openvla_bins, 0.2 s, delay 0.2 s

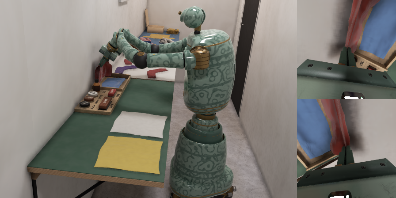R -284 -276 2071, -57 74 34, -81 -57 -13, 2. L -304 -219 1914, -57 74 36, 81 57 12, 2. Base. Camera 674, 6 -93 -36

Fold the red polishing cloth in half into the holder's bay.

128 128 128 128 128 128 5 128 128 128 128 128 128 1 128 128 128
